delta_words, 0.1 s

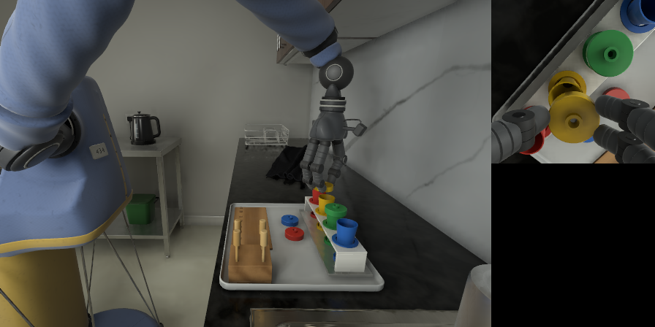R 206 212 623, -2 100 0, -78 -1 -63, 40, tips 0 -33 176, 15 29 178, -15 30 178. Base. Camera 1219, 0 26 97, 100 -1 0

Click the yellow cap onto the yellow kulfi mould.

R right 6 down 6 away 7 cw 1 close 15t500511497i500493498m500491498 B500500500
